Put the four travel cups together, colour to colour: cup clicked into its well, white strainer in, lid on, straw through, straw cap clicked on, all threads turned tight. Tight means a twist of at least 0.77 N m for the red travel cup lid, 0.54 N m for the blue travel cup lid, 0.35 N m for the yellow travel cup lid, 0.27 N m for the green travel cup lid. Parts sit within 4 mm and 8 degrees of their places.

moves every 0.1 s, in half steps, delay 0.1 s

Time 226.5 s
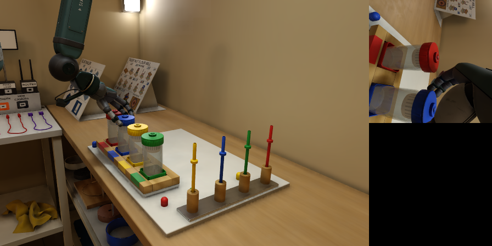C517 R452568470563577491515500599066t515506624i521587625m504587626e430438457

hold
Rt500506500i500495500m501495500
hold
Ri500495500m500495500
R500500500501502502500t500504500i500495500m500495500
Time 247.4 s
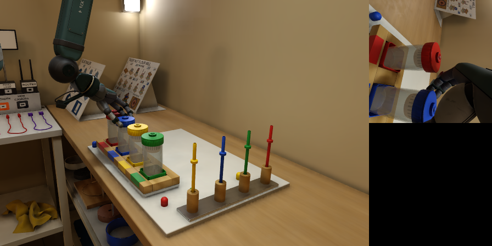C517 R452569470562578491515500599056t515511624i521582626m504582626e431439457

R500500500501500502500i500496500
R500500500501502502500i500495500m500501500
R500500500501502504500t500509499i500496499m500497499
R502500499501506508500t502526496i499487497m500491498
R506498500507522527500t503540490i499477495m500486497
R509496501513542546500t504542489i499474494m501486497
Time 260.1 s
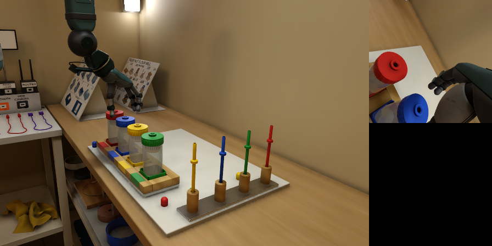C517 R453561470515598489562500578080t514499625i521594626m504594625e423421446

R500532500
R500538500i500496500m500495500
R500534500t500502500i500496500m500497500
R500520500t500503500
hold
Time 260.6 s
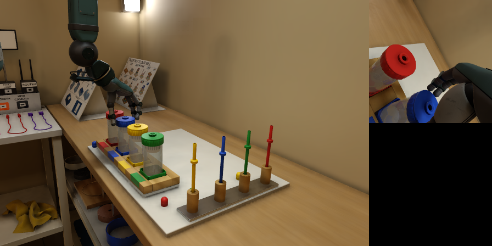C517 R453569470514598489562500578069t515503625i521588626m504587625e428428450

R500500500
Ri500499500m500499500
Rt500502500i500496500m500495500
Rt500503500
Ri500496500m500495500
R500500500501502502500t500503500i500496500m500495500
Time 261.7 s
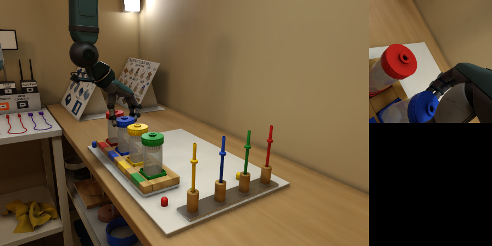C517 R453569470513599489564500577055t515508625i521578626m504579625e428428449

R503502497512524511500t502530495i499482496m500489497
R503504497518538517500t503543489i499475493m500485496
R504502499515528514500t505541489
R503502497506512506500t509543488i498473492m500482496
R503502497t512543488
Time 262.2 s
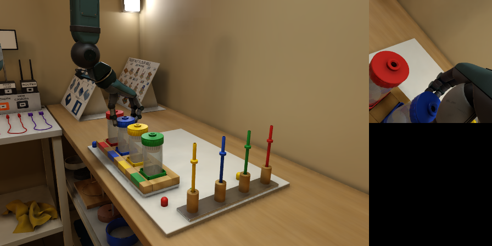C517 R453569471502600498577500564051t508511624i522575625m504578625e429428449

Rt513543488
R503502495503506501500
R504502492511522509500t515543488
R506502492520538514500
R507504489527546516500
R508504485529548516500t522543488m500480495
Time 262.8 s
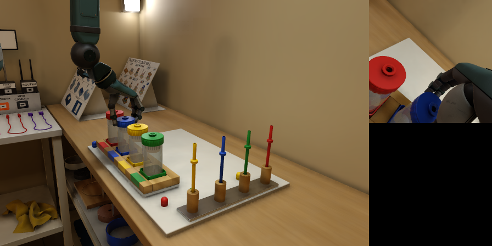C517 R453569472497600507586499551050t502512623i522574625m505579625e430429448

R506504485520534510500t527544488
R506504485t532544488
hold
hold
R506504487508516504500
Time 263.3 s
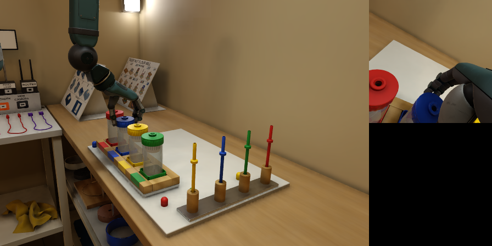C517 R453569472493598518593500537049t497513622i523573625m505579625e430430448

R508504485515524506500
R508504485512522504500
Rt534543488i496474491m498479494
hold
R508504485
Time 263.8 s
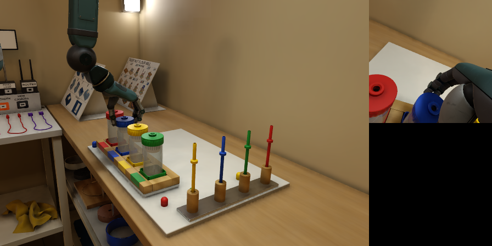C517 R452569472492597523595500531048t496513621i522573625m505579625e431430448

Rt523535494i498480494m499484496
Rt510511501i499493499m500494499
Rt501499500i500501500m501501500
Rt502496500i500503500m501503500
Rt502494500i500505500m500504500
Rt512486502i499516500m499515500
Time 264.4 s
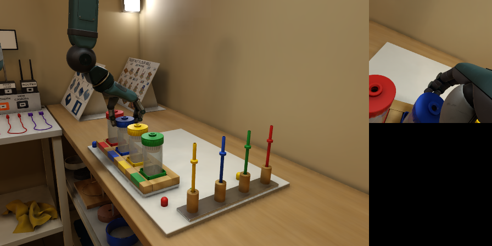C517 R453569471493597524596500528054t495511621i523576626m505582625e432431448

Rt516490503i498516499m499511500
Rt515496503i498509500m499504500
R502498499t509502502i499501500
R500482500t505503501m500497500
R503464497t503502500
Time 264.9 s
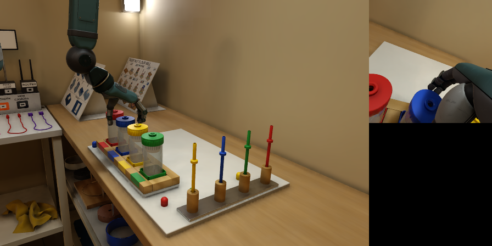C517 R453569470493597525596500527074t512502624i521590626m504591626e431430447

R524452483497504499500
R550452468495508497500t501501500
R573466452492510496500
R583482440491512497500
R584488429491514497500
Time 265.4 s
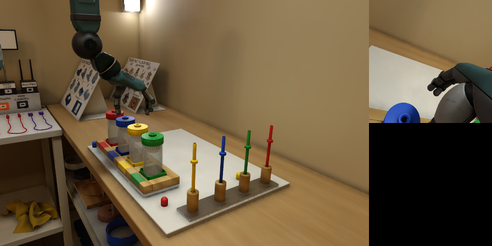C517 R465559463496598521598499521071t514504624i521590626m504590625e430421436

R582490424491514497500
R576490419489514499500
R572490414489512499500
R569490411491512497500
R563490407491512499500
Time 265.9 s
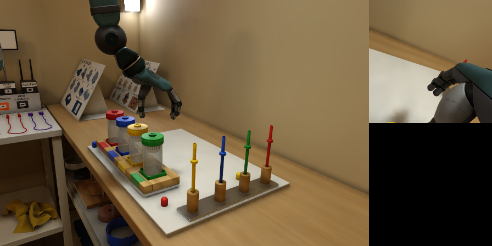C517 R485556444499599513600499509071t514504624i521590626m504590625e434420423

R558490404491512499500
R555490401491512499500
R550490399492512501500
R545492396490512501500
R539492396492512501500
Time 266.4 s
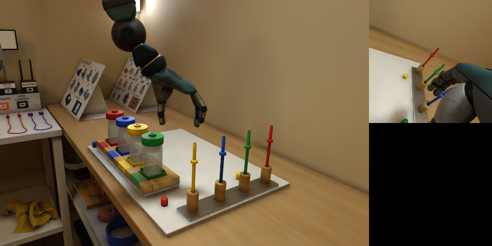C517 R500554419500600506600500498071t514504624i521590626m504590625e436421410

R532492401492510501500
R522494421494508500500
R515496444496506499500
R507498470
R502498489498500501500
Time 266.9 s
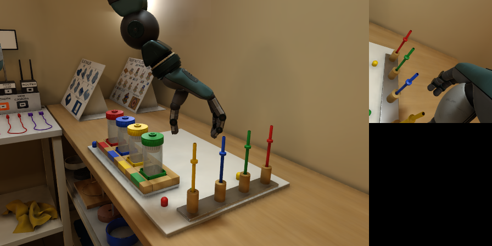C517 R507552400500600501600500491071t514504624i521590626m504590625e437422402

hold
hold
Rt501505500i500496500m500494500
Rt501511500i500490500m500488500
Rt500511500i500490500m500488500
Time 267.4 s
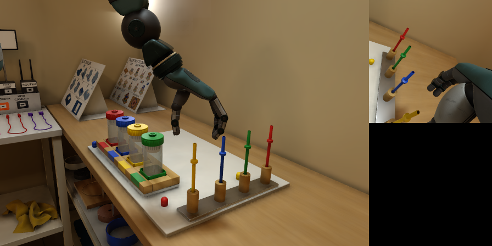C517 R507552399500600500600500491062t515508625i521585626m504584626e437422402

Rt500511500i500490500m500488500
Rt500510500i500488500m500489500
Rt500509500i500494500m500494500
Rt500503500i500493500m500496500
Rt500503500
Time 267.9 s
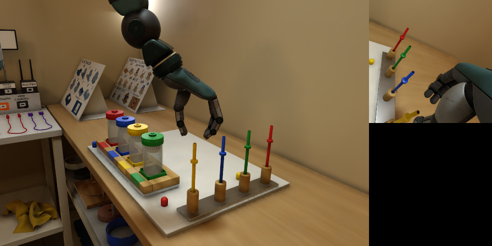C517 R507552399500600500600500491034t515522625i521572626m504570626e437422402

Rt500506499i500493499m500496499
Rt500502500i500499500m500499500
R500502500i500501500
R500518500
R500536500
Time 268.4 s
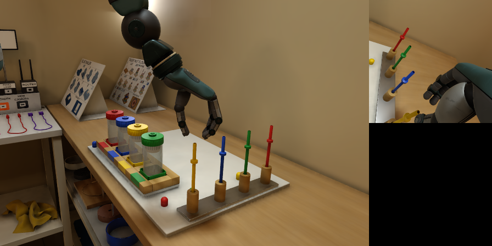C517 R507554399500600500600500491029t515525625i521569626m505568626e438423402

R500558500
R500570500
R497562499
R499542498
R500520500
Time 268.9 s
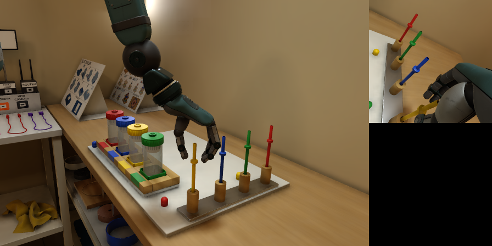C517 R507568399500600500600500491029t515525625i521569626m505568626e446433401

hold
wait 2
Rt500506500i500494500m500494500
hold
Rt500506500i500494500m500494500
Rt500505500i500494500m500494500
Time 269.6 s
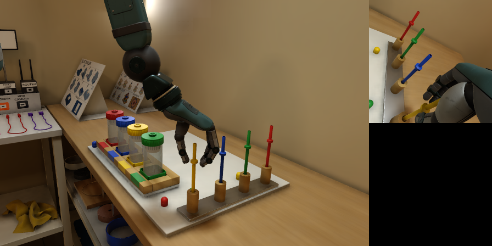C517 R507569399500600500600500491019t515530625i521564626m505563626e446434401

Rt500505500i500494500m500494500
Rt500505500i500493500m500494500
Rt500501499i500498499m500499499
Rt501508497i500495498m500498498
Rt501516494i499491496m500496497
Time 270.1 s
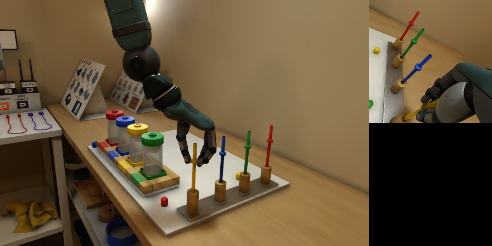C517 R507569399500600500600500491012t515532625i521558626m504558626e446434401

Rt502520493i499488495m500494497
R500490500t501513496i499491497m500496498
R500472500
R500448500
R500420500
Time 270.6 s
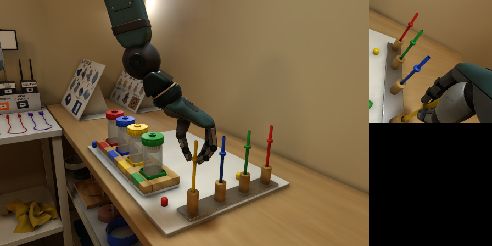C517 R507565399500600500600500491009t515534624i521558626m504558625e443430401

R497402505
R493398517500496500500
R486408539500492500500t501513496
R476426561501488502500t502515495i499490496m500495498
R466448579501484502500t502517494i499488495
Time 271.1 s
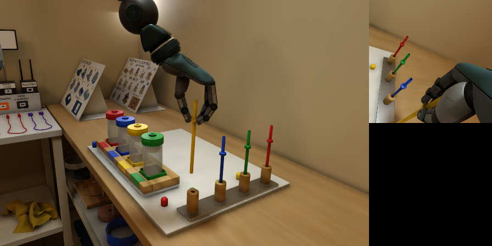C517 R504541404500600500600500495009t515534624i521558626m504558625e427413405

R457466591501480502500t502518494m500494498
R452476594501478502500
R447478594501478502500
R442478591501478502500
R440478590501478502500
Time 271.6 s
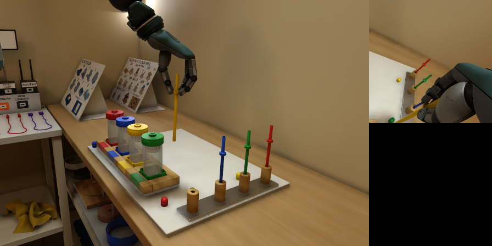C517 R492533426499600500599501513008t515534624i521558625m503558625e416405414

R436480587501478502500
R433480582502478499500
R438482567502482499500
R453486550501486502500
R472492530501492502500
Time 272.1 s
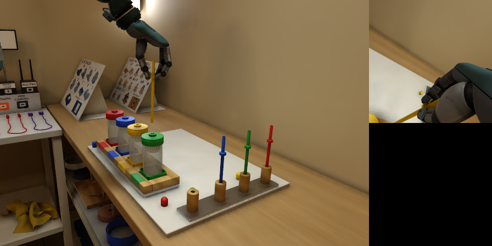C517 R476528445500600500595500531008t515534624i521558625m503558625e405400418

Rt501515495i500490496m501495498
Rt500512496i500492497m501496498
hold
hold
R491506505500496500500
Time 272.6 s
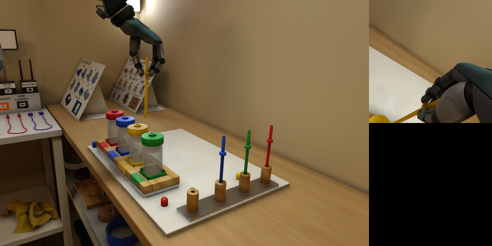C517 R474527447499600500594501533009t515534624i521558625m504558625e404400418

R480512511499494498500
R473518513501492496500
R470522517501490496500
R471520514499490496500
R479514511499492498500
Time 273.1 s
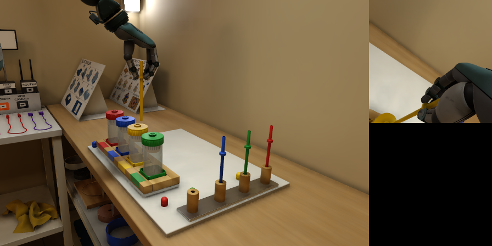C517 R468531450502600500592498539009t515534624i521558625m504558625e405401420

R487508506
R495502504
hold
hold
R500508500
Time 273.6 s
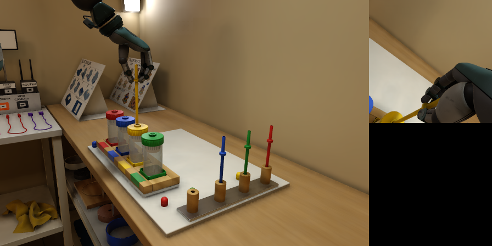C517 R466532451502600500591498541009t515534624i521558625m504558625e405401421

R500516500
R502520499
R502516499
R500512500t502513496i499491497
Rt502515495i499490496m500495498
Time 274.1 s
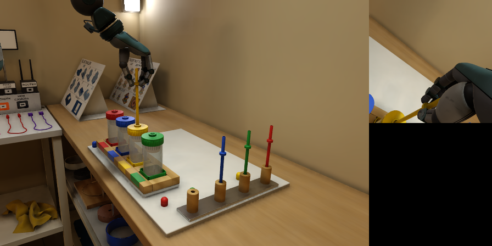C517 R466536451502600500591498541009t515534624i521558625m504558625e409403422

Rt502517495i499489496m500494498
Rt502517494i499488496
R499504498
R499518498m501494497
R499536498
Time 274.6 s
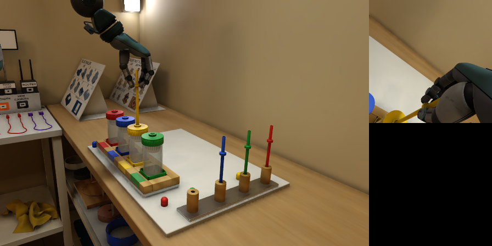C517 R466536451502600500591498541008t515535624i521558625m504558625e410403423

R500554500500500500500
R500566500
R497574499
R497574499
R499570498
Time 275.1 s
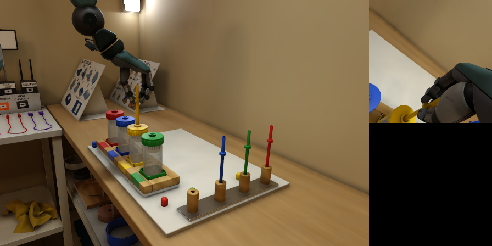C517 R466551451503600500591498541008t515535624i521557625m504558625e424414429

R499566498
R499552498
R499538498
hold
R499510498
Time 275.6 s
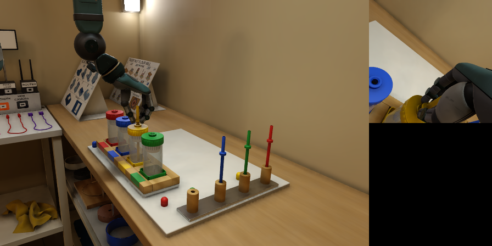C517 R466563451503600500591498541008t515535624i521557625m504558625e433423433

hold
hold
Rt501513496i499491497m500496499
Rt500504499i500497499m500499500
Rt500499500i500501500m500501500
Rt500497500i500503500m500503500
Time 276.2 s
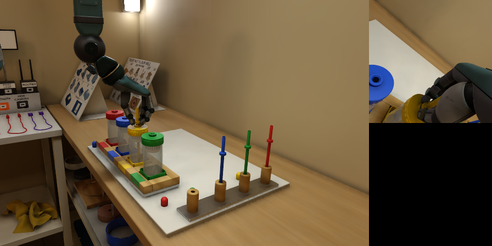C517 R466563451503600500591497541010t515533624i522558626m504558625e433423433

Rt500496500i500505500m500506500
Rt500491500i500512500m500512501
Rt500493500i500509500m500513502
Rt500496500m500513502
Ri500501500m500509502
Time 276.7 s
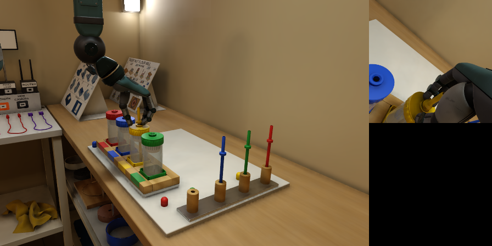C517 R466563451503600500591498541028t515525624i522569626m504567624e433424433

Rm500508502
R501498502m500499501
R500480500m500495500
R500460500
R504434499500502500500m500497499
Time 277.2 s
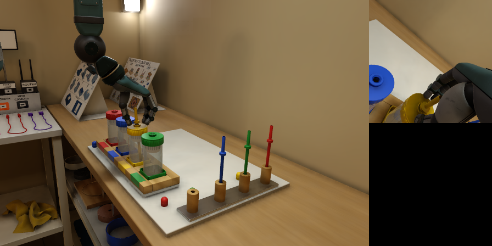C517 R466561451503600500591498541031t515525624i522569626m504571626e431420432

R511418496500504500500
R545440483500510500500
R578478469501516502500
R599502460501518502500
R600508453501518502500
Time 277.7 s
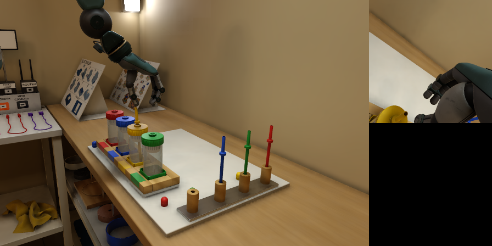C517 R477549447502600500594498534030t515525624i522569626m504569625e425413424

R595506445500518500500
R591506440500518500500
R590508434500518500500
R586508431500518500500
R583506428500518500500
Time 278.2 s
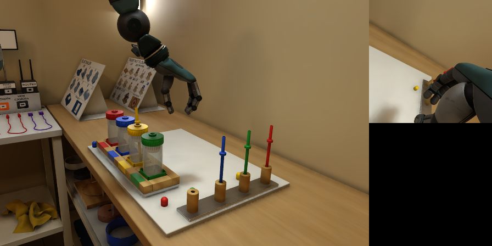C517 R502551433501600500598499518030t515525624i522569626m504569625e435420417

R580504424500518500500
R575506422500516500500
R567506424500516500500
R552504440500512500500
R532502457499508498500
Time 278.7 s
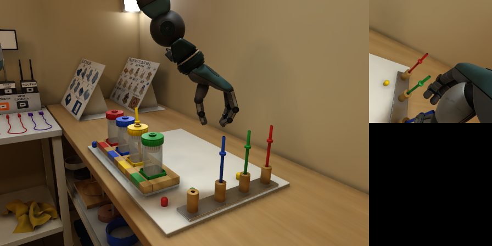C517 R521552415499600500600501502030t515525624i522569626m504569625e442428409

R516502478
hold
hold
R499500498
hold
hold
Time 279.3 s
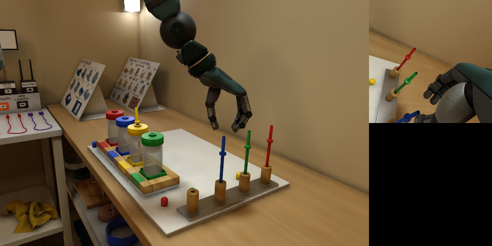C517 R524552411500600500600500500030t515525624i522569626m504569625e443429408

R500516500
R498536501
R497560499
R499570498
R500560500
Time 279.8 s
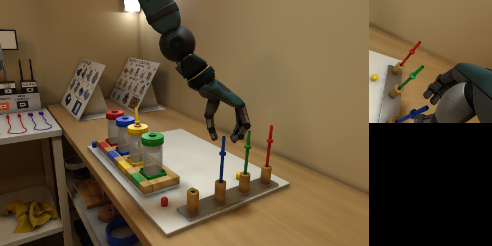C517 R524563411500600500600500500030t515525624i522569626m504569625e448436407

R500540500
R498520501
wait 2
R500500500
Rt500504500i500494500m500496500
hold
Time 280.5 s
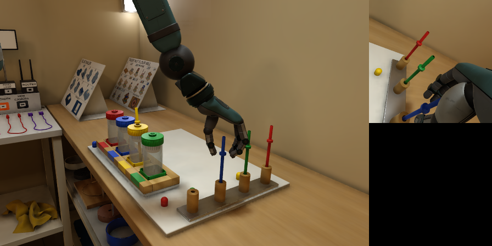C517 R524569411500600500600500500030t515525624i522569626m504569625e450440408

Rt500504500i500494500m500496500
Rt500504500i500494500m500496500
Rt500504500i500494500m500496500
Rt500504500i500493499m500496500
Rt500504500i500493499m500496500
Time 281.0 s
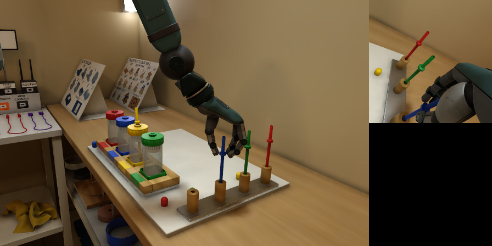C517 R524569411500600500600500500015t515531624i522559626m504562625e450440408

Rt500499500i499499500m500496500
Rm500495500
Rm500495500
Rm500495500
Rt500507499i500495499m500500499
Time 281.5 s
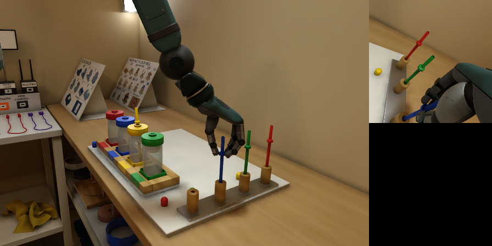C517 R524569411500600500600500500013t515529625i521558626m504556625e450440407

Rt501514496i500491497m500499498
Rt501520493i500488495m500497497
R500498500t501514496i499492497m500496498
R500480500t501512497i499492497
R500454500
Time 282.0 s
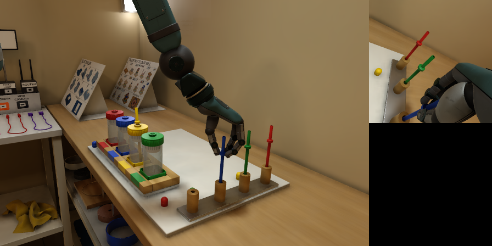C517 R524568411500600500600500500009t515533624i521556625m504557625e449439407

R499422503
R493404511500498500500
R476418542500492500500t502513496i499491496
R457446574501486502500
R445466593501482502500t502515495i499490496m501495498
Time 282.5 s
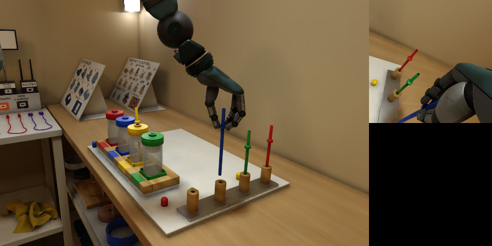C517 R521549417501600500600499504009t515533624i521556625m504557625e439424411

R438470597501480502500t502516495i499489496m501494498
R433472595500478500500t502517494i499488496
R428472592500478500500m500494497
R423472589501480502500i499488495
R421470586501480502500
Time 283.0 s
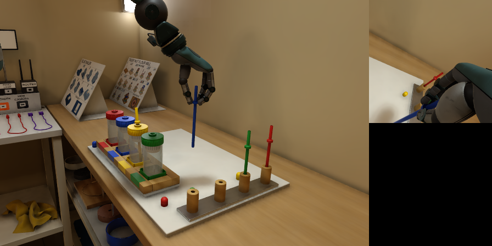C517 R503542440500600500598500522008t515533624i521556626m504557625e428414420

R417470581501478502500
R412470578500478500500
R409468573501478502500
R405468568501478502500
R403468562501478502500
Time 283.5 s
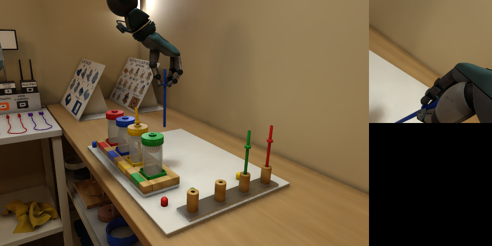C517 R481533458500600500591500540008t515533624i521555625m504557625e412405425

R405470555501478502500
R424476543501482502500
R446484529500488500500
R472492516501494502500
Rt501511496i499492497m501496498
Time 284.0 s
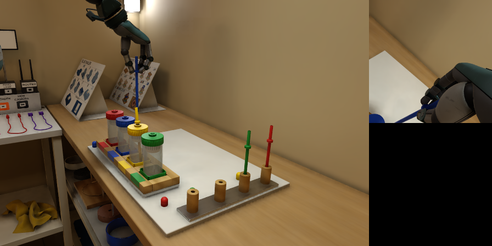C517 R462527468500600500584500554008t515533624i521555625m504557625e400400424

hold
hold
R489506506500498500500m500496499
R479512507502496499500
R472518510502494499500
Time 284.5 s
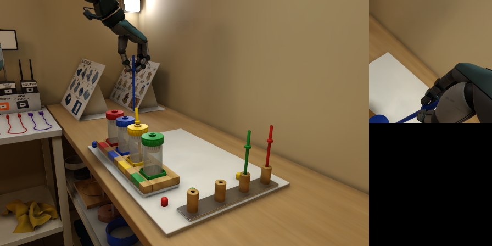C517 R460528469499600500584501555009t515532624i521555625m504557625e400400425

R468518511502492499500
R470518510
R477514508502494499500
R487508504
hold
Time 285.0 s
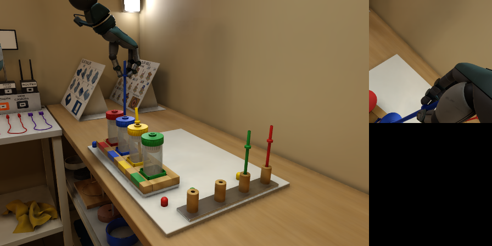C517 R453532471500600501581499559009t515532624i521555625m504557625e401401427

hold
hold
R500506500
R500514500
R499520498
R499520498t501513497m500495498
